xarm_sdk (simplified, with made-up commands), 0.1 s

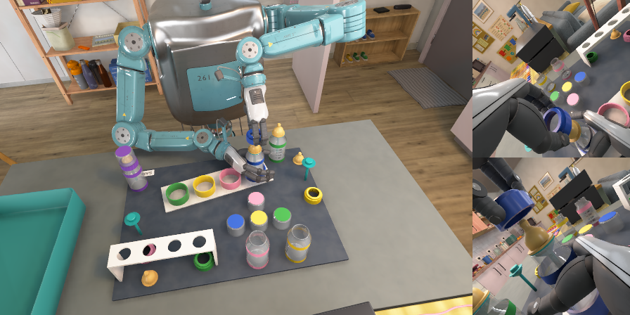R 487 83 69, 19 97 -16, 98 -19 0, 77, tips 15 1 125, 21 93 125, 4 93 125. L 478 43 187, 0 0 -100, -100 0 0, 43, tips 16 -16 124, 20 -74 125, 4 -74 125. Base. Camera 1061 -136 734, -68 14 -72, 25 97 -5
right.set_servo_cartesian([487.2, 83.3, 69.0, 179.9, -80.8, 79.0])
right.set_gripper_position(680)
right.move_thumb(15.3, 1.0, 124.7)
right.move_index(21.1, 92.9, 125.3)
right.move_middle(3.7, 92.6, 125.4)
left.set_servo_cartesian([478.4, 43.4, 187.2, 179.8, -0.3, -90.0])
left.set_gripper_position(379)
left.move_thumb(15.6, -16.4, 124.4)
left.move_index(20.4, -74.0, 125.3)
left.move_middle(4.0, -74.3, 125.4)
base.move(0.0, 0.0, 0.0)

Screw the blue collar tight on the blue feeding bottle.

right.set_servo_cartesian([487.4, 83.4, 69.0, 180.6, -80.8, 78.2])
right.set_gripper_position(679)
right.move_thumb(15.6, 1.1, 124.9)
right.move_index(21.1, 92.5, 125.8)
right.move_middle(3.7, 92.8, 125.4)
left.set_servo_cartesian([478.4, 43.2, 187.3, 179.8, -0.3, -90.0])
left.set_gripper_position(247)
left.move_thumb(19.6, -62.7, 107.2)
left.move_index(19.9, -44.1, 115.3)
left.move_middle(4.9, -56.5, 119.1)
